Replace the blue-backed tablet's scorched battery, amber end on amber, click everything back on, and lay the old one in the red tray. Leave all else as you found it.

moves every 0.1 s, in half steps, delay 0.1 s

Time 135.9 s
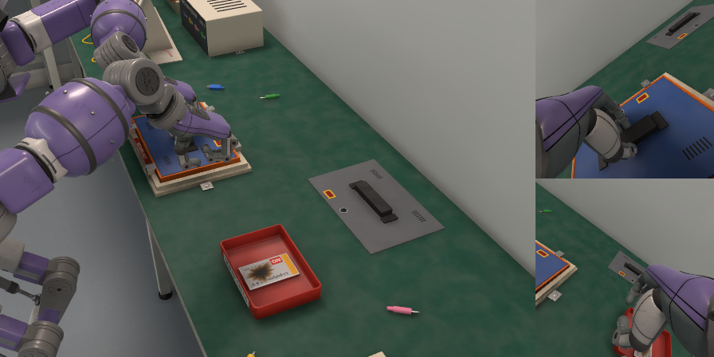C537 R473655461500600500591500541012t518528606i517566608m507543574r490540566e406621391 L451681530503600498407502463023t515475625i520436625m504436626r488437622e405628594

L500474500t500502500i500498500m500498500r500497500
L500454504t500502500i500497500m500497500r500497500
L499434518t500508500i500491500m500490500r500489500
L498428540t500512500i500486500m500485500r500487500
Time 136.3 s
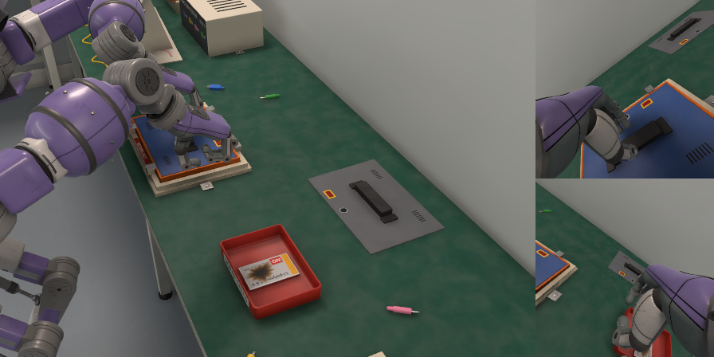C537 R473655461500600500591500541012t518528606i517566608m507543574r490540566e406621391 L451674531503600498407502463028t515477625i521433625m504434626r488434622e404626595

L495448572i500486500m500486500r500486500e438488555
L494474598r500490500e421508568
L493488610e411522570
L495492612e411526560
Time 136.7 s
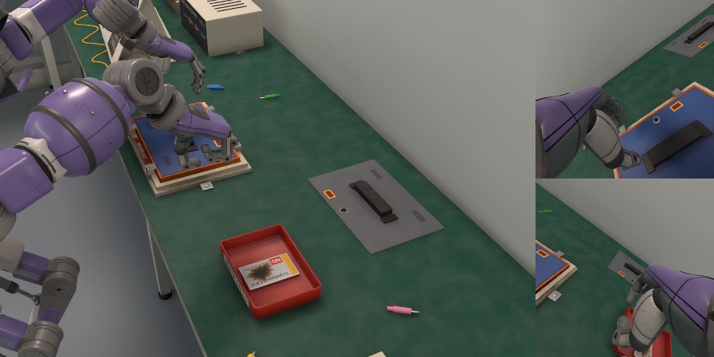C537 R473656461500600501591500541012t518528606i517566608m507543574r490540566e406621391 L450665547503600498407502463054t515488625i521419625m504419626r488419622e393624604

L495492610
L495492608500500500500
L495490610
L495490608
